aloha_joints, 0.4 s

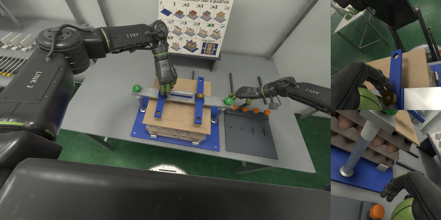R joints 76 54 -111 63 -36 45 93, 515 -341 813, 0 1 -100, 41 91 1, 38, tips 15 20 125, 24 73 126, 7 73 125, -10 40 66, -22 39 60. L joints 89 15 -102 63 -51 91 69, 465 56 955, 0 0 -100, 91 42 0, 22, tips 15 -27 124, 24 -65 126, 6 -65 126, -10 -40 66, -22 -39 59. Torso joints 460. Base. Camera 91 6 1413, 50 5 -86, 10 -99 0
[1.551, 0.267, -1.778, 1.092, -0.882, 1.593, 1.197, 0.23, 0.015, -0.027, 0.124, 0.024, -0.065, 0.126, 0.006, -0.065, 0.126, -0.010, -0.040, 0.066, -0.022, -0.039, 0.059, 1.332, 0.937, -1.943, 1.103, -0.624, 0.794, 1.619, 0.40, 0.015, 0.020, 0.125, 0.024, 0.073, 0.126, 0.007, 0.073, 0.125, -0.010, 0.040, 0.066, -0.022, 0.039, 0.060, 0.460, 0.000, 0.000, 0.000]

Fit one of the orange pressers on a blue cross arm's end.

[1.573, 0.048, -1.843, 0.976, -1.118, 1.918, 0.489, 0.03, 0.020, -0.067, 0.106, 0.021, -0.045, 0.117, 0.005, -0.046, 0.116, -0.010, -0.040, 0.063, -0.021, -0.039, 0.056, 1.335, 0.939, -1.945, 1.109, -0.626, 0.791, 1.623, 0.40, 0.015, 0.020, 0.125, 0.024, 0.073, 0.126, 0.007, 0.073, 0.125, -0.010, 0.040, 0.065, -0.021, 0.039, 0.059, 0.460, 0.000, 0.000, 0.000]
